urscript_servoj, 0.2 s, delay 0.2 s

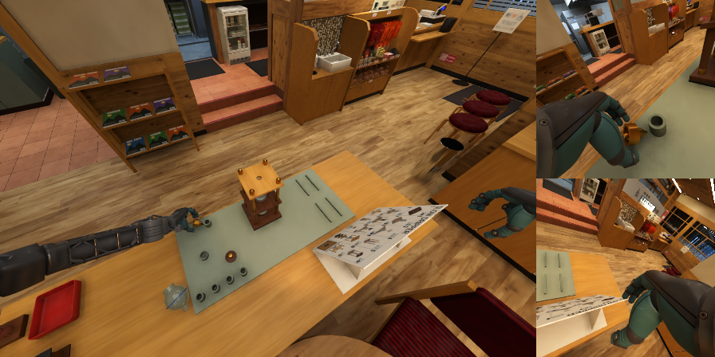R joints 78 84 -66 107 74 -70 31, 536 -458 411, 0 0 -100, 99 -11 0, 62, tips 15 8 125, 23 85 126, 6 85 126, -10 41 66. L joints 59 73 -103 93 21 -19 98, 503 430 38, 8 -26 -96, -95 -30 0, 54, tips 15 -12 124, 24 -81 126, 6 -82 125, -10 -40 66. Torso joints 498. Head 13 52. Camera 234 16 816, 61 13 -78, 22 -98 0
servoj([1.3597, 1.4629, -1.1437, 1.8663, 1.2956, -1.2253, 0.5334]) # right
rq_move(90) # right
set_thumb([0.015, 0.008, 0.125]) # right
set_index([0.023, 0.085, 0.126]) # right
set_middle([0.006, 0.085, 0.126]) # right
set_ring([-0.010, 0.041, 0.066]) # right
servoj([1.0256, 1.2797, -1.7980, 1.6256, 0.3606, -0.3244, 1.7054]) # left
rq_move(111) # left
set_thumb([0.015, -0.012, 0.124]) # left
set_index([0.024, -0.081, 0.126]) # left
set_middle([0.006, -0.082, 0.125]) # left
set_ring([-0.010, -0.040, 0.066]) # left
set_torso([0.498])
set_head([0.2191, 0.9013])

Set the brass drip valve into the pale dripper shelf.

rq_move(91) # right
set_thumb([0.015, 0.009, 0.125]) # right
rq_move(151) # left
set_thumb([0.015, -0.020, 0.124]) # left
set_index([0.024, -0.072, 0.126]) # left
set_middle([0.006, -0.073, 0.125]) # left
set_ring([-0.010, -0.041, 0.065]) # left
set_head([0.2164, 0.9028])
